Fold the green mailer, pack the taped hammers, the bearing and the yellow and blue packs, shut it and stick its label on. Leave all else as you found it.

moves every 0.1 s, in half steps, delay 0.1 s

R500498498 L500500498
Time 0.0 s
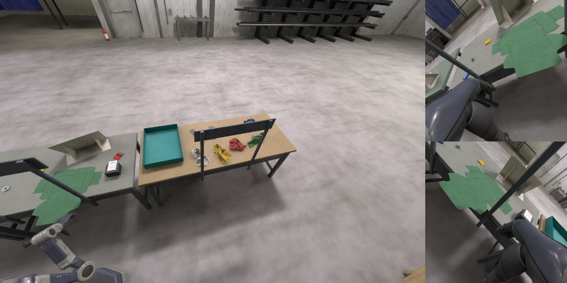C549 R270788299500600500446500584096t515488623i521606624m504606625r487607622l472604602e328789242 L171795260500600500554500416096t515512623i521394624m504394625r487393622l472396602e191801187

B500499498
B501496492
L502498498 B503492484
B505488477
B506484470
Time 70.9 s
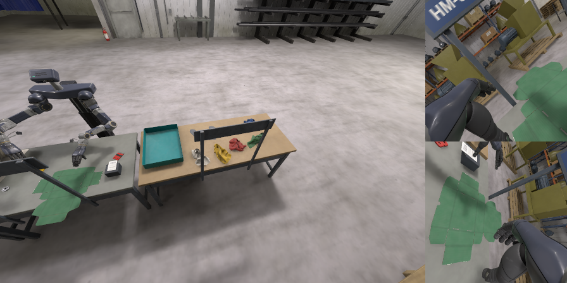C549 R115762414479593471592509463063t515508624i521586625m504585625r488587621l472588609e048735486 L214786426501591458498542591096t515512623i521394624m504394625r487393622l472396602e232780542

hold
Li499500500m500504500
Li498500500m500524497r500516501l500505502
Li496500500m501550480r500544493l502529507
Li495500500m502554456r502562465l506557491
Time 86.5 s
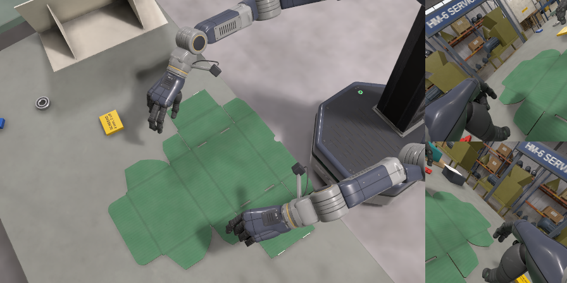C562 R444776412478591464452458423063t515508624i524586625m506586625r490540567l479539560e519761505 L497776332458591494589542515042t515492625i515415626m506456574r490460566l479461559e609764369

R500506502496500504500 L500506500500500506500
R492524499481500513500 L494524494496502522500
R484542497470498520500 L489540487493504536500
R480548498466500519500 L489546483493502538500
R484544499473502516500 L491544485494500532500
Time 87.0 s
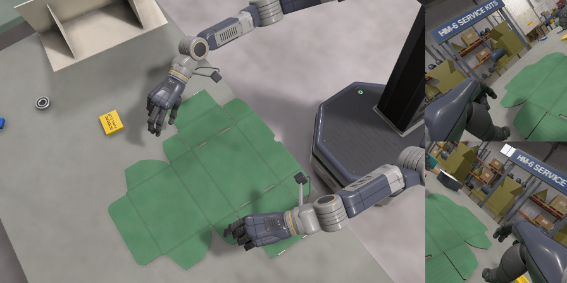C562 R442781411471583453457445429063t515508624i524586625m506586625r490540567l479539560e520771507 L495781331445583493583555512042t515492625i515415626m506456574r490460566l479461559e611773370

R496536502485502509500 L498536494497500518500
R506526502 L504524504
R514514503 L509514513
R522508502 L511510519
R526508502 L510508523
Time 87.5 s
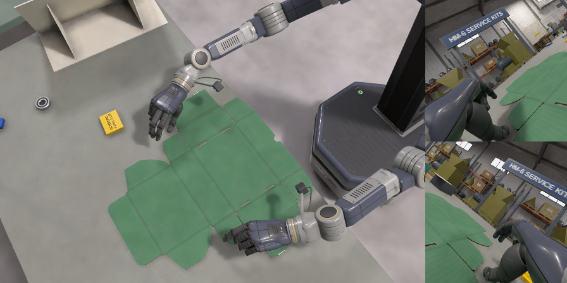C562 R440789411465574443461433437060t514510624i524586625m506586625r490540567l479539560e525783507 L494789329434574491573567510039t515490625i515415626m506456574r490460566l479461559e612783374

R524506500t501496500 L510506523500500500500t501505499
R516504499t502494500 L507504515t501506499
Rt502493500 Lt502508499
R504504500t502492500
Rt502491500 Lt502508500
R510504505e501500508 L510504507t502508500
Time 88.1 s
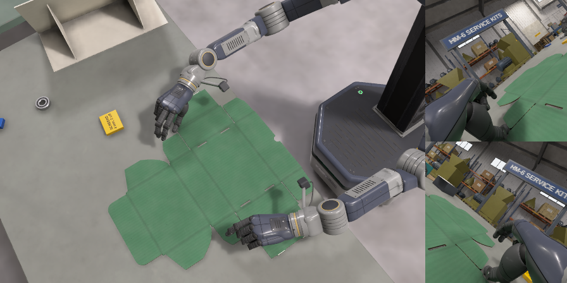C562 R444789411464574443461433437058t514512624i524586625m506586625r490540567l479539560e525785510 L495789333433574490573567510038t515489624i515415626m506456574r490460566l479461559e615787374

R531504518t502490500e505512535 L529504520t502509501
R550504530t502489500e512524553 L548504534t501509500
R557506535500498500500e516530553 L557506539t501509500
R556506534t502489499 L557508539t501509500e556538502
R556508532t502489499 L553508538502500498500t501509500
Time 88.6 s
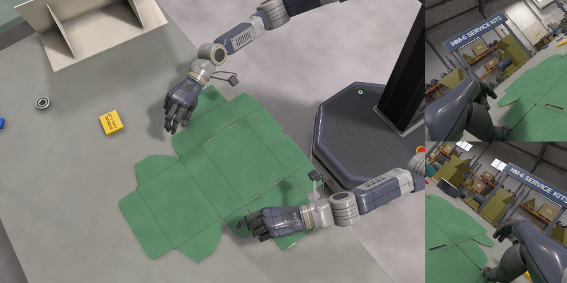C562 R453789416464573443462432437060t515510625i524586625m506586625r490540567l479539560e527789521 L504789339433574490573568510040t515490624i515415626m506456574r490460566l479461559e624794374

R556508532 L553508538t501510500
R556508534t501489500 L555508538
R550508530 L548508534t502511500
R529510516 L527508520t502511499
R510510503 Lt502511499
